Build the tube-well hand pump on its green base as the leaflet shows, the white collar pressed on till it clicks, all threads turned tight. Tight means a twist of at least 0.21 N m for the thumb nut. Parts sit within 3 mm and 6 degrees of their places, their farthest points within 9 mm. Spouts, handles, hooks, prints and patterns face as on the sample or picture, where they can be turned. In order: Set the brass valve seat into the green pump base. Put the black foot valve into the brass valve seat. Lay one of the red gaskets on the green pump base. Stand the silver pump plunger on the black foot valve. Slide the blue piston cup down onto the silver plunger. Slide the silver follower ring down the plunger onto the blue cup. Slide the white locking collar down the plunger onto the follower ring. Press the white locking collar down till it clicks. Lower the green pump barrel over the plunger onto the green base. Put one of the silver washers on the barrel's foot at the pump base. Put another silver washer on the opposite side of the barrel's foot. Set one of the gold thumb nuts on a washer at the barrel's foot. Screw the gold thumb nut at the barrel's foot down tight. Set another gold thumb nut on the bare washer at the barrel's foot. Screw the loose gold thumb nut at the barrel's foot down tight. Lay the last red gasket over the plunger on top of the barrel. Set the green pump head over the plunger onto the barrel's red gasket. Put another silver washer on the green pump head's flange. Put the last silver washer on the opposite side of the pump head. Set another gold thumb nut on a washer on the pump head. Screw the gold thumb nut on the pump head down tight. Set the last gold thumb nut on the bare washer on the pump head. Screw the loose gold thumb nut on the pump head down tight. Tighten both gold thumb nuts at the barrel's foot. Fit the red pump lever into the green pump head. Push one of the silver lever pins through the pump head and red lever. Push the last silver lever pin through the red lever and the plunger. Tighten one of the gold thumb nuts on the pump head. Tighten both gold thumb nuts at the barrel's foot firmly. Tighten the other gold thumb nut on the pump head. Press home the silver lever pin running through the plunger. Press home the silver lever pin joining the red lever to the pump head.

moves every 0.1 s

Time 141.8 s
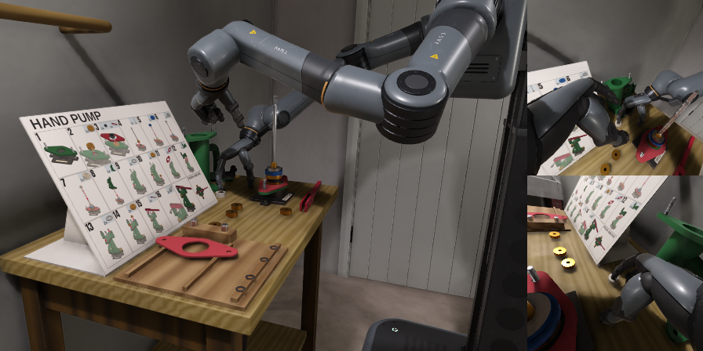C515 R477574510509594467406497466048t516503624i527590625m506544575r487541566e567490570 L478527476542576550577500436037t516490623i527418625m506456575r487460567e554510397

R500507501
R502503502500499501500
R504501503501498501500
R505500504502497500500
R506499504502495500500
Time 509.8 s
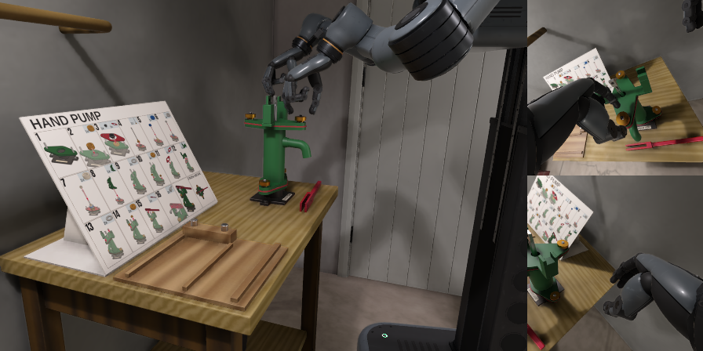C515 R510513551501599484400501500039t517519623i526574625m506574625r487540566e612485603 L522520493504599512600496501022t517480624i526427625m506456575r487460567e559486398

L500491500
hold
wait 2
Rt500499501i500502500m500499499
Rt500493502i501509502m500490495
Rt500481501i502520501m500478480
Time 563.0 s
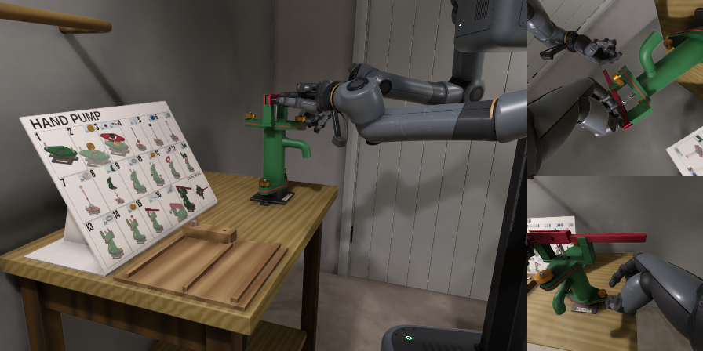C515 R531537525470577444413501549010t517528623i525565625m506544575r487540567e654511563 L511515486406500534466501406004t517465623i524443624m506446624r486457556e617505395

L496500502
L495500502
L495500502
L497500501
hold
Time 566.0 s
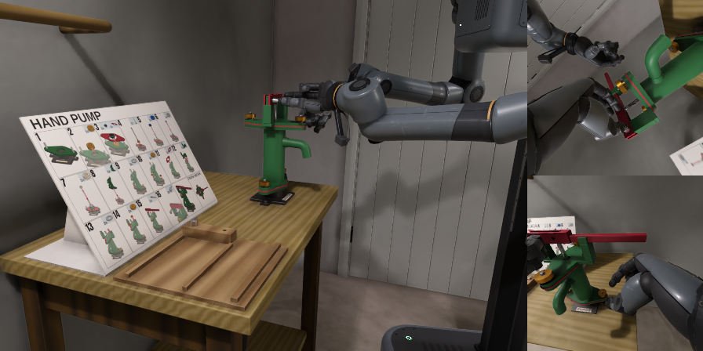C515 R531537524470577445413501549010t517528623i525565625m506544575r487540567e654511563 L513515490406501534466501406023t517473624i525434624m506434624r487459566e618506397

hold
L498500501
L496500501
L496500501
L496500502
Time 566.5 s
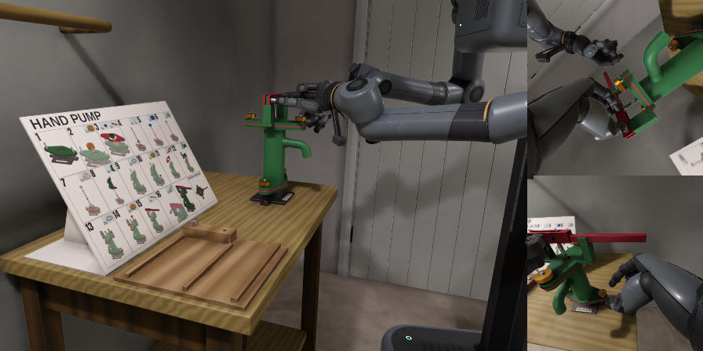C515 R531537525470577444413501549010t517528623i525565625m506544575r487540567e654511563 L512516490406500534466501406023t517473624i525434624m506434624r487459566e617507398

hold
L500500500
hold
hold
hold
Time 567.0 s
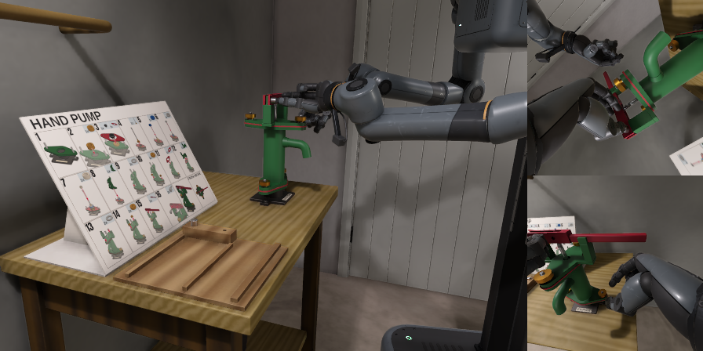C515 R531537525470577444413501549010t517528623i525565625m506544575r487540567e654511563 L512516491406501534466501406023t517473624i525434624m506434624r487459566e617507398

Lt500499500
hold
hold
hold
hold
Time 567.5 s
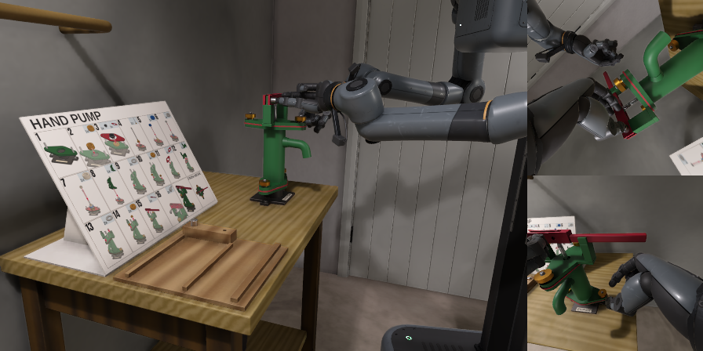C515 R531537525470577444413501549010t517528623i525565625m506544575r487540567e654511563 L512516491406501534466501406022t517472624i525434624m506434624r487459566e617507398

hold
L507499495501499498500t500501500i500499500m500499500
L512499489502496496500t500502500
L509500483503492492500i500499500
L501502478505490489500t500501500
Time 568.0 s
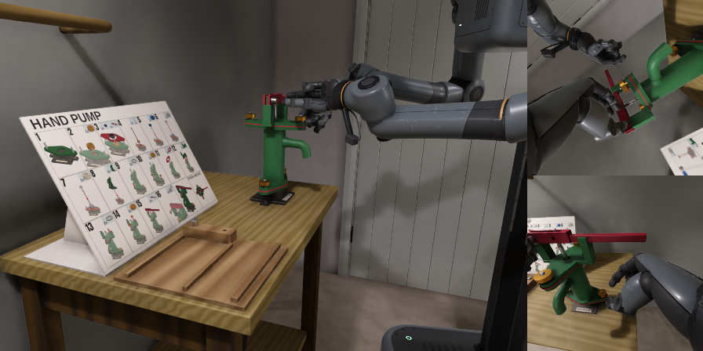C515 R531537525470577444413501549010t517528623i525565625m506544575r487540567e654511563 L515516486404506529472506404024t517474624i525433625m506433624r487459566e622506396

L493505476506489486500
L488509477506488486500
L485510478507488486500
L484510480507488485500
L484511481506488485500
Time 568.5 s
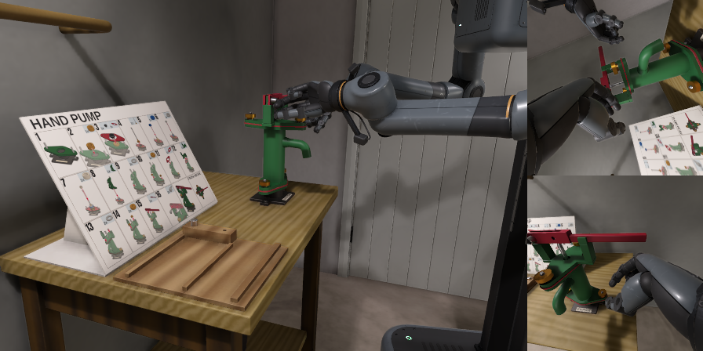C515 R531537525470577444413501549010t517528623i525565625m506544575r487540567e654511563 L508521472406532508499522403025t517474624i525433625m506433624r487459566e624505394

L483512481506489486500
L481513480507489486500
L480512481507489485500
L481512482507489485500
L481513482506489486500
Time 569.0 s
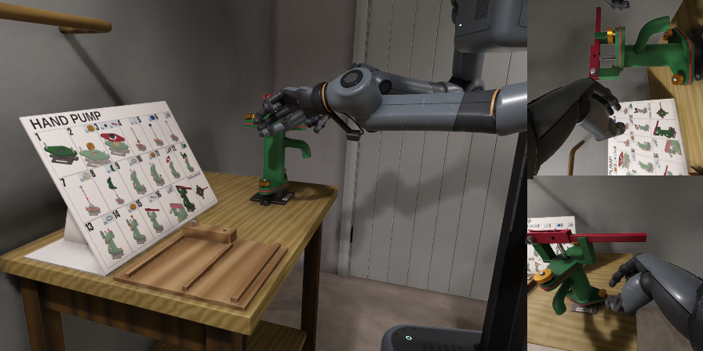C515 R531537525470577445413501549010t517528623i525565625m506544575r487540567e654511563 L498529462417556496526531408025t517474624i525433625m506433624r487459566e616503392

L480514482506489486500
L480514482506489485500
L479515482507489485500
L479515482507489485500
L479515483506489485500
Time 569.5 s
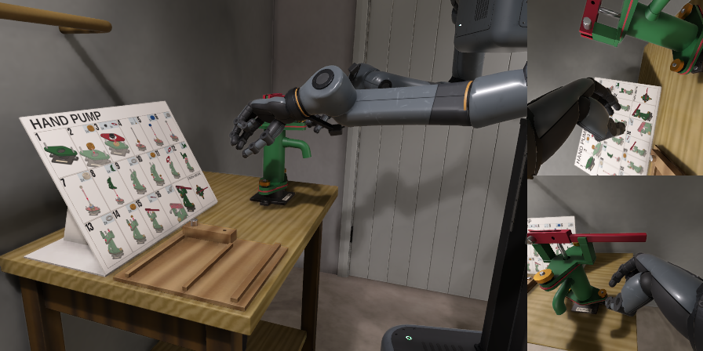C515 R531537525470577445413501549010t517528623i525565625m506544575r487540567e654511563 L487538452438578489552531420025t517474624i525433625m506433624r487459566e605500391

L479515483506489485500
L479516483507489486500
L479516483507489486500
L479517483507490485500
L479518483506490485500
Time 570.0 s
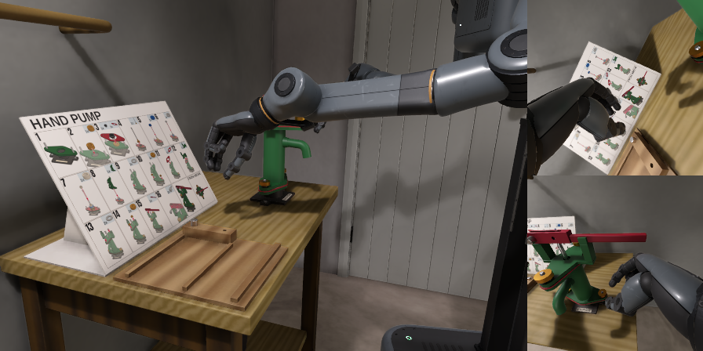C515 R531537525470577445413501549010t517528623i525565625m506544575r487540567e654511563 L477548443464593490574522436025t517474624i525433625m506433624r487459566e592495393

L479519483506489485500
L479520483507489485500
L480521483507490485500
L481522484506490485500
L483522487506491486500
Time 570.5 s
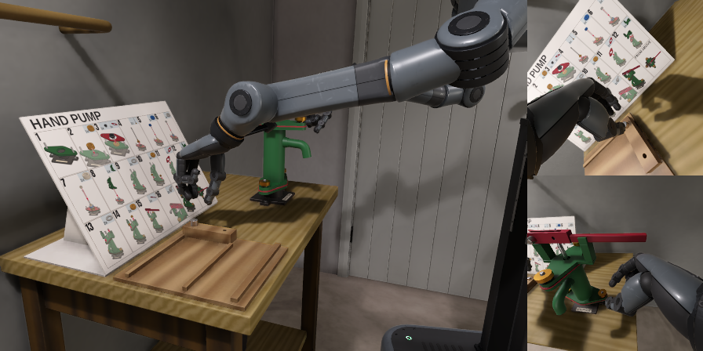C515 R531537524470578445413501549010t517528623i525565625m506544575r487540567e654511563 L467560434493600497588505454025t517474624i525433625m506433624r487459566e576489402

L487519491505493488500
L494511495503496493500
L499504498
hold
hold
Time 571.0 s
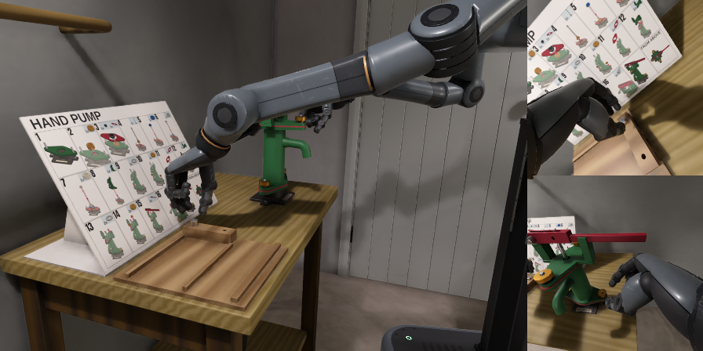C515 R531537525470577444413501549010t517528623i525565625m506544575r487540567e654511563 L465564432501600501591499458025t517474624i525433625m506433624r487459566e568486410

hold
hold
L500507500
L501513499499500500500
L501515499
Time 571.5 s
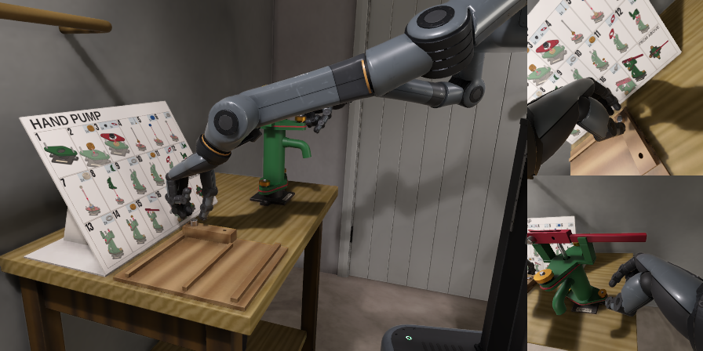C515 R531537525470577445413501549010t517528623i525565625m506544575r487540567e654511563 L465568432501600500591499458025t517474624i525433625m506433624r487459566e568486412

L500512499
L500507501
L500502500
hold
hold
Lt500495500i500504500m500504500
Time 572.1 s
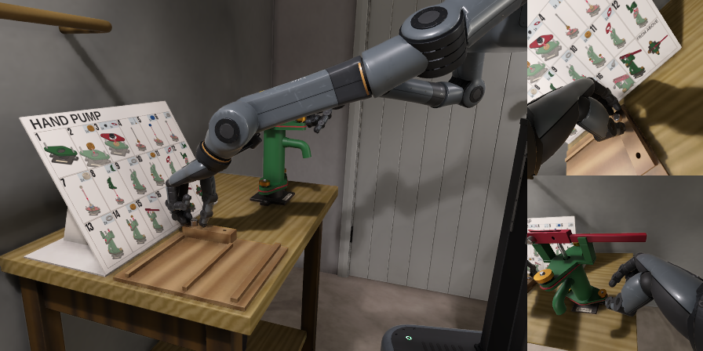C515 R531537525470577444413501549010t517528623i525565625m506544575r487540567e654511563 L465570432501600500591499458025t517474624i525433624m506433624r487459566e567486415

hold
Lt500495500i500504500m500504500
Lt500495500i500505500m500504500
Lt500496500m500504500
Lt500496500i500505500m500504500
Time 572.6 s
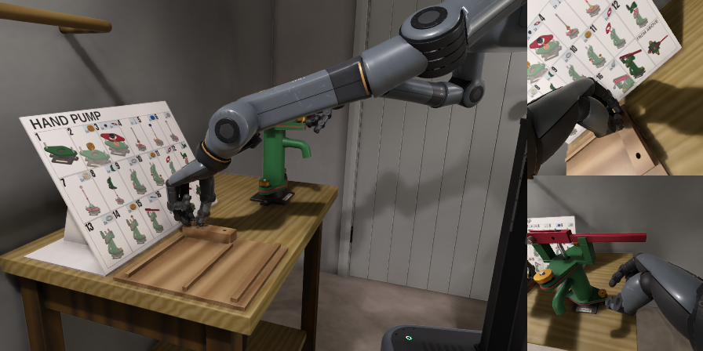C515 R531537525470577444413501549010t517528623i525565625m506544575r487540567e654511563 L465570432501600500591499458012t517467624i525439625m506439624r487459566e567486415

Lt500500499i500505500m500504500
Lt500501500i500505500m500504500
Li500500499m500504501
Lm500505500
Li500498500m500505500
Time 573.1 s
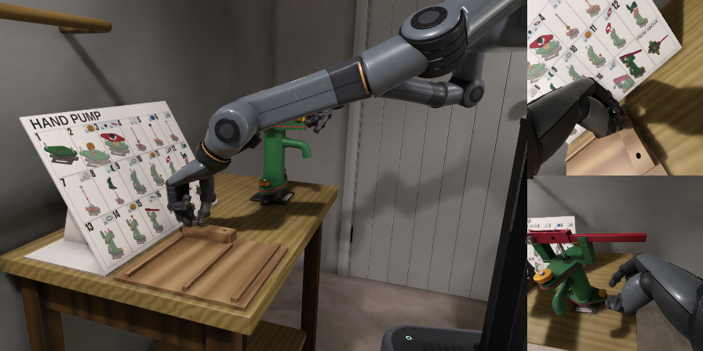C515 R531537525470577444413501549010t517528623i525565625m506544575r487540567e654511563 L465570432501600500591499458009t517469624i525441624m506445625r487459566e567486415

Lt501494499i500504500m500502499
Lt501487496i499508498m500504497r500500498
Lt501484495i499509497m500504496r500500497
Lt501486495m500504497
Li499509497m500505498r500500497
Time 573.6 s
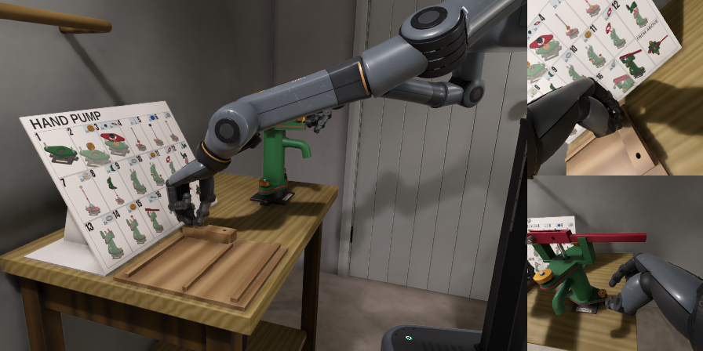C515 R531537525470577444413501549010t517528623i525565625m506544575r487540567e654511563 L465570432501600500591499458005t516465623i524442625m506446623r487459564e567486415

Lt502487496r500500497
hold
Lr500500497
L500496500
L500489500
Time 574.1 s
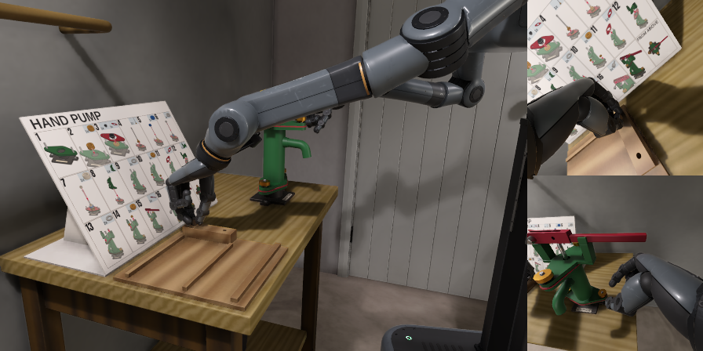C515 R531537525470577444413501549010t517528623i525565625m506544575r487540567e654511563 L465569432501600500591499458005t516465623i524442625m506447624r487459560e567486414

L501483500500500501500r500499497
L502481501499501502500
L505480504498503505500
L510478509496506509500
L517478513495509512500t502486496i499510497r500499499
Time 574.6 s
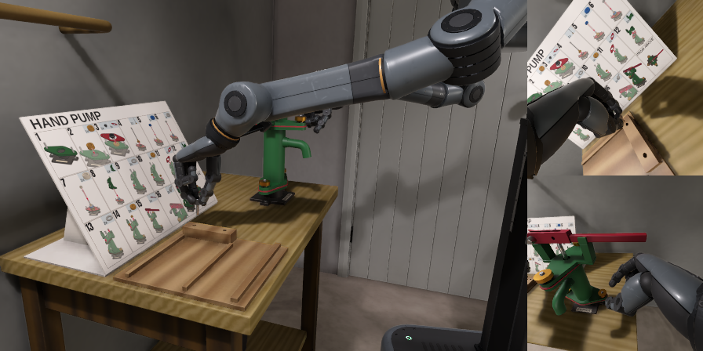C515 R531537525470577444413501548010t517528623i525565625m506544575r487540567e654511563 L468558435491599495588506452005t516465623i524442625m506447624r487458557e574488403

L520478516495511514500t503484495i499511496m500505497
L521479517494511515500t503482494i499512496m500506497
L522480518494510515500t503481493m500507496
L523481519494510514500m500507497
L523483519494511514500i499513495
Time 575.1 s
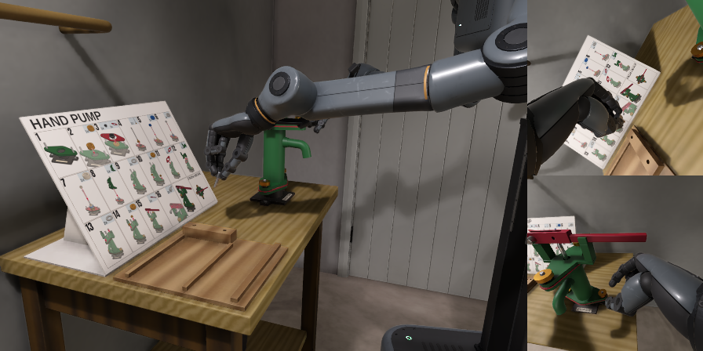C515 R531537525470577444413501548010t517528623i525565625m506544575r487540567e654511563 L479547444464593489573521435004t516465623i524442625m506448624r486457556e590494393

L522484518494511515500
L523485518494511515500
L523485519494511514500
L523485519494511514500
L522486519494511514500
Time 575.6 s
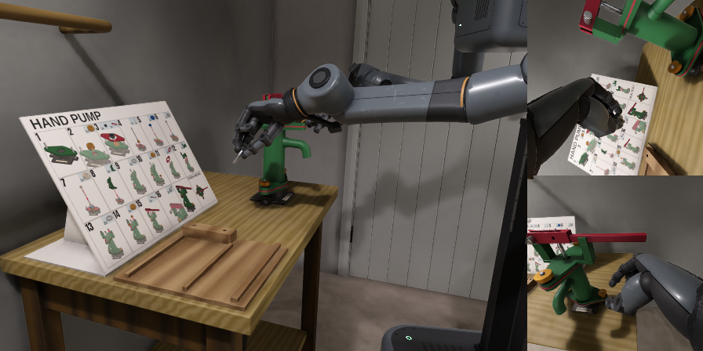C515 R531537525470577444413501548010t517528623i525565625m506544575r487540567e654511563 L490538453438578490551530420003t516465623i524442625m506448624r486457556e603498390

L523487519494510515500
L523487518493510515500m500505498
L522487518493511514500
L522487519494511514500
L522488519494511514500
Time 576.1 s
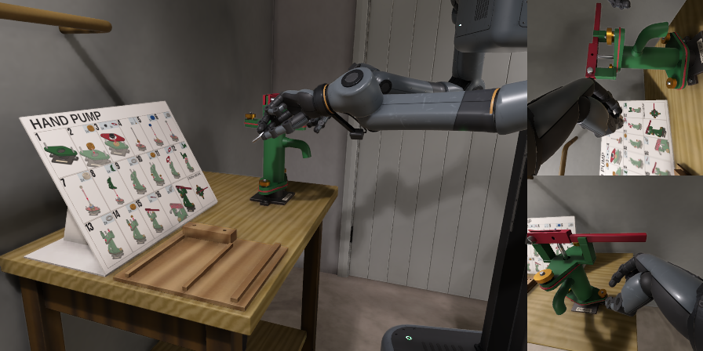C515 R531537525470577444413501548010t517528623i525565625m506544575r487540567e654511563 L502530464418558496526530408003t516465623i524442625m506448624r486457556e616503391

L521489519494510514500
L521489520494511514500
L521489520494511514500
L521488519494511514500
L521489520494511514500
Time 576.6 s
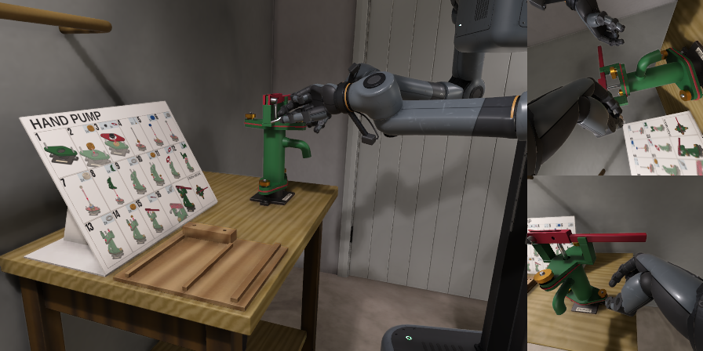C515 R531537525470577444413501548010t517528623i525565625m506544575r487540567e654511563 L512524474407537507502524403003t516465623i524442625m506448624r486457556e626505394

L519489520494511514500t503483494i499514494
L518489521494511515500
L518490522494511514500
L516490523494510514500
L514491524494511514500t502485495i499513495m500503498
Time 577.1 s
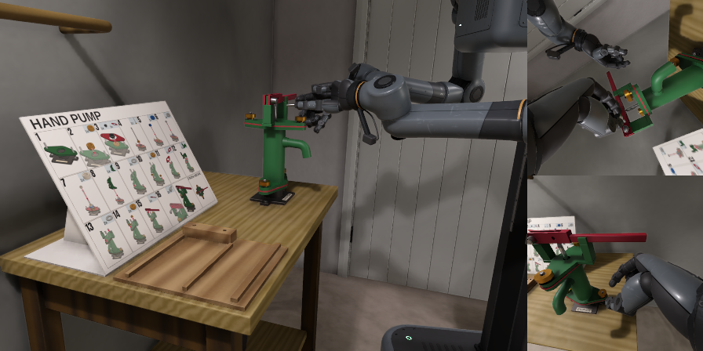C515 R531537525470577444413501549010t517528623i525565625m506544575r487540567e654511563 L522517487404510524476509403003t517465623i524442625m506448624r486457556e630506397

L508494522495510512500t502487496i499512496m500502499
L501496518497507509500t502488496i499511496m500501499
L495499513498504505500
L491501508499502502500
L490502504
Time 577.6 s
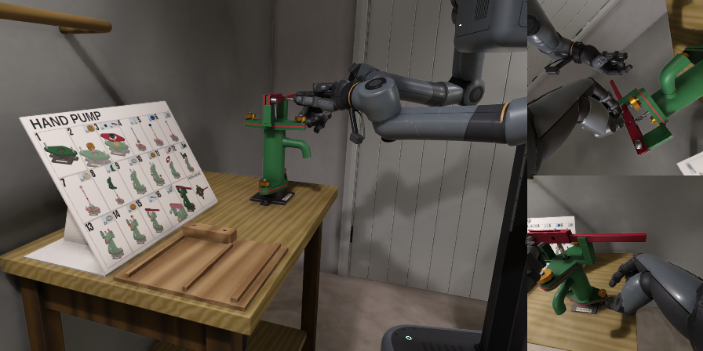C515 R531537525470577444413501549010t517528623i525565625m506544575r487540567e654511563 L521515495406500533467501406004t517465623i524442625m506447624r486457556e625508400

L490502503
L492501502
L496500501
hold
hold
hold
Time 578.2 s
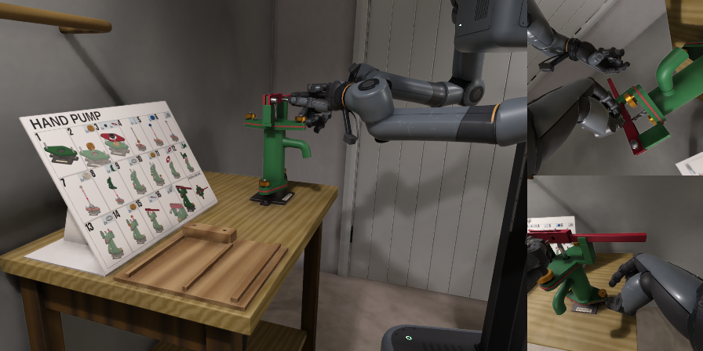C515 R531537525470577444413501549010t517528623i525565625m506544575r487540567e654511563 L518516496406500533467501406004t517465623i524442625m506447624r486457556e622509401

hold
L500500500500501500500
hold
L500500500500502500500
L500500499
L499500499500501500500
